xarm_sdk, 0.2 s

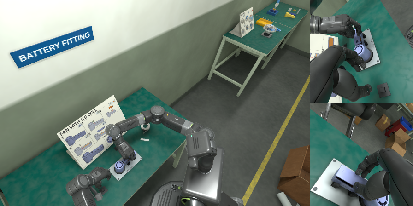R 464 -37 83, -2 -2 -100, -92 39 1, 15, tips 15 33 124, 23 62 125, 6 64 125, -11 43 55, -22 42 51. L 515 176 139, 0 0 -100, 24 97 0, 37, tips 15 -21 125, 24 -73 126, 6 -73 125, -10 -40 66, -22 -39 60. Base. Camera 217 429 1177, 16 -65 -74, -94 -32 8
right.set_servo_cartesian([463.6, -36.6, 82.6, 179.5, -1.5, -112.8])
right.set_gripper_position(132)
right.move_thumb(15.2, 33.2, 123.6)
right.move_index(23.2, 62.0, 124.7)
right.move_middle(6.2, 64.1, 125.1)
right.move_ring(-10.5, 43.4, 55.5)
right.move_little(-22.0, 41.8, 50.5)
left.set_servo_cartesian([515.0, 175.8, 139.3, -180.0, -0.1, 166.0])
left.set_gripper_position(325)
left.move_thumb(14.9, -20.9, 124.5)
left.move_index(23.7, -72.6, 125.8)
left.move_middle(6.2, -72.6, 125.4)
left.move_ring(-10.0, -39.8, 65.8)
left.move_little(-21.6, -38.8, 59.6)
base.move(0.0, 0.0, 0.0)

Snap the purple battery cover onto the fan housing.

right.set_servo_cartesian([464.6, -34.9, 77.4, 179.5, -1.6, -112.7])
right.set_gripper_position(2)
right.move_thumb(16.0, 39.5, 121.7)
right.move_index(22.7, 61.4, 124.4)
right.move_middle(6.0, 59.9, 123.5)
right.move_ring(-10.3, 42.9, 55.6)
right.move_little(-21.5, 41.7, 50.5)
left.set_servo_cartesian([514.9, 175.8, 139.3, -180.0, -0.1, 166.0])
left.set_gripper_position(321)
left.move_thumb(15.0, -21.0, 124.5)
left.move_index(23.7, -72.1, 125.8)
left.move_ring(-10.1, -39.8, 65.7)
left.move_little(-21.4, -38.7, 59.7)
base.move(-0.1, 0.0, 0.0)
